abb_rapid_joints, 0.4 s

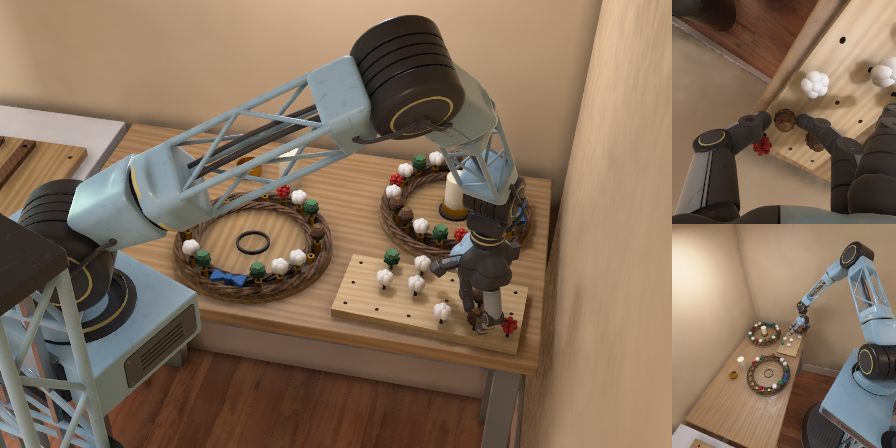R joints 53 58 30 100 -46 36 -49, 640 -347 66, 0 0 -100, 61 80 0, 33, tips 0 -29 175, 30 125 157, 0 27 178, -30 124 157. Torso joints 622. Base. Camera -499 -821 1271, 63 44 -64, 57 -82 1
MoveAbsJ [53.0,57.5,30.1,99.6,-45.7,35.9,-48.7], vmax, fine, tool0;
g_MoveTo 33.1;
Set_thumb [0.0,-29.4,175.3];
Set_index [30.3,124.7,157.0];
Set_middle [0.0,27.1,177.6];
Set_ring [-30.3,124.4,157.3];
Set_torso [622.0];
Set_base [0.0,0.0,0.0];

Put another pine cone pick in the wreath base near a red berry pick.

MoveAbsJ [53.3,56.7,30.6,99.9,-45.2,36.5,-49.0], vmax, fine, tool0;
g_MoveTo 12.4;
Set_thumb [0.0,-23.5,176.3];
Set_index [30.3,124.7,157.2];
Set_middle [0.0,21.1,178.6];
Set_ring [-30.3,124.0,158.0];
